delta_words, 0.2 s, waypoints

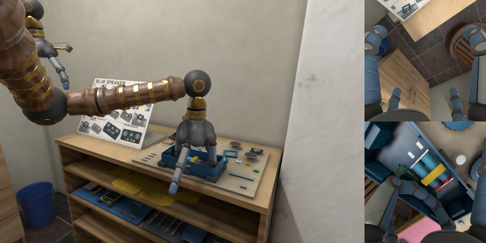R 44 355 611, 0 100 1, 88 0 -48, 0, tips 0 -7 157, 138 0 165, 0 6 157, -138 0 165. L -570 111 872, 0 100 0, 95 0 -30, 195, tips 0 110 179, 110 0 179, 0 -110 179, -110 0 179. Camera 373, 0 29 96, 100 -1 0

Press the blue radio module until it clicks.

R right 1 down 16 near 1 tipaway 0t500514492i492500506m500477483r507500505 L right 2 away 1 tipaway 0
